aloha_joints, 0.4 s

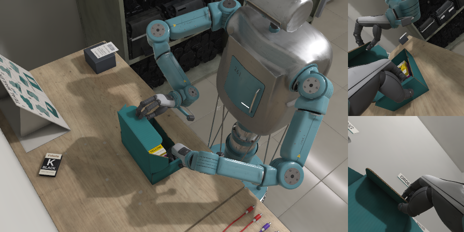R joints 87 20 -116 109 -33 -98 113, 567 -40 221, 94 5 -34, 34 1 94, 11, tips 16 33 124, 21 58 125, 3 60 126. L joints 47 31 -40 91 80 -71 -44, 494 102 61, 3 -17 -99, -19 97 -17, 15, tips 13 -30 123, 17 -59 125, 4 -62 124. Torso joints 347. Base. Camera 916 645 1169, -37 -52 -77, -85 53 5
[0.813, 0.538, -0.693, 1.590, 1.398, -1.239, -0.773, 0.16, 0.013, -0.030, 0.123, 0.017, -0.059, 0.125, 0.004, -0.062, 0.124, 1.526, 0.345, -2.025, 1.898, -0.569, -1.714, 1.973, 0.12, 0.016, 0.033, 0.124, 0.021, 0.058, 0.125, 0.003, 0.060, 0.126, 0.347, 0.000, 0.000, 0.000]

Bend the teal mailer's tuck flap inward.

[0.821, 0.544, -0.690, 1.611, 1.401, -1.249, -0.752, 0.70, 0.015, -0.003, 0.124, 0.021, -0.089, 0.125, 0.004, -0.089, 0.125, 1.627, 0.404, -1.907, 2.059, -0.282, -1.666, 1.862, 0.69, 0.016, 0.006, 0.124, 0.021, 0.091, 0.124, 0.004, 0.089, 0.125, 0.346, 0.000, 0.000, 0.000]
